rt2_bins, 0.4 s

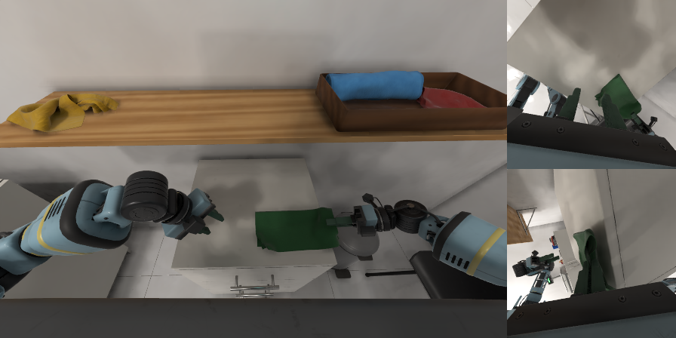R 420 -250 789, 8 91 -40, 0 -40 -92, 2. L 382 113 870, 15 -39 -91, 56 -72 40, 40. Base. Head 0 49. Camera 185 0 1324, 66 0 -75, 0 -100 0

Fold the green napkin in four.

0 127 148 152 80 129 129 249 129 130 124 128 113 101 162 128 128 128 128 128
